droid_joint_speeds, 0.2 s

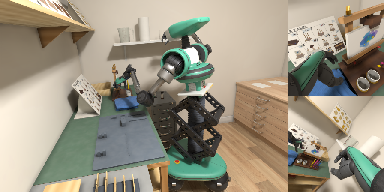R joints -10 86 78 136 104 -71 28, 363 -222 1244, 45 22 -86, 78 37 50, 9, tips 15 29 125, 15 64 126, 7 43 74, -10 40 66, -22 39 60. L joints 38 32 -25 113 14 -84 73, 594 187 900, 29 -31 -91, -83 -56 -8, 54, tips 15 -12 124, 24 -81 125, 7 -82 125, -10 -40 66, -22 -39 59. Torso joints 210. Base. Camera -416 1211 1315, 56 -75 -34, -82 -57 -8

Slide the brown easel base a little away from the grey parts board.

[0.00, 0.00, 0.00, 0.00, 0.00, 0.00, 0.00, 0.91, 0.000, 0.000, 0.000, 0.000, 0.000, 0.000, 0.000, 0.000, 0.000, 0.000, 0.000, 0.000, 0.000, 0.000, 0.000, -0.21, -0.22, 0.15, -0.39, -0.35, 0.63, 0.50, 0.44, 0.000, 0.000, 0.000, 0.000, 0.000, 0.000, 0.000, 0.000, 0.000, 0.000, 0.000, 0.000, 0.000, 0.000, 0.000, 0.000, 0.000, 0.000, 0.00]
